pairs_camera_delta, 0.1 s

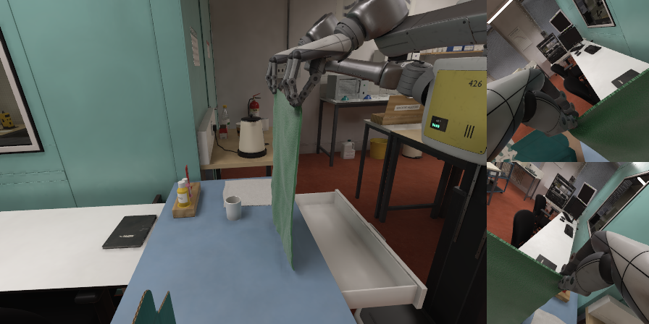R 108 -237 803, -22 91 35, -98 -19 -11, 0, tips 17 44 135, 25 56 136, 5 53 136, -11 51 132. L 119 -142 556, -22 91 34, 98 19 12, 0, tips 17 -43 135, 25 -54 136, 6 -54 137, -11 -51 132. Base. Camera 1381, -4 -93 -36

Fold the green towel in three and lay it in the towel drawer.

R: position x=+0 y=-1 z=+1 rotation rx=-0.1 ry=-0.1 rz=+0.1 thumb thumb_x=+5 thumb_y=+37 thumb_z=-18 index index_x=-5 index_y=-22 index_z=-10 middle middle_x=+0 middle_y=-11 middle_z=-7 ring ring_x=+0 ring_y=+0 ring_z=+0 | L: position x=+1 y=+0 z=+0 rotation rx=-0.1 ry=+0.0 rz=+0.1 thumb thumb_x=+5 thumb_y=-36 thumb_z=-18 index index_x=-5 index_y=+20 index_z=-10 middle middle_x=-1 middle_y=+13 middle_z=-8 ring ring_x=+0 ring_y=-1 ring_z=+0 | base forward=-28 left=+3 turn_left=-0.3
